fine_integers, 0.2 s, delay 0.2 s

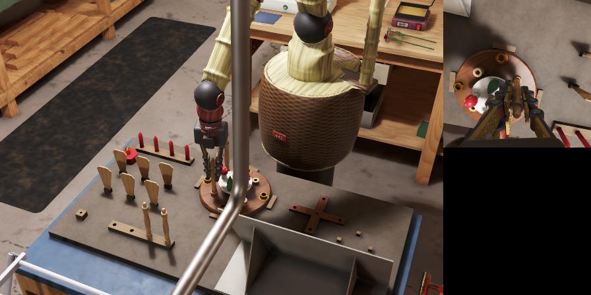R 592 31 135, -1 0 -100, 51 -86 0, 15. Base. Camera 1538 907 1245, -59 -52 -62, -65 76 -3
59188,3105,13533,-30277,-8354,130,1459,0,0,0

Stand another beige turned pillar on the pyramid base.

59191,3095,13458,-30271,-8381,119,2847,8,23,1
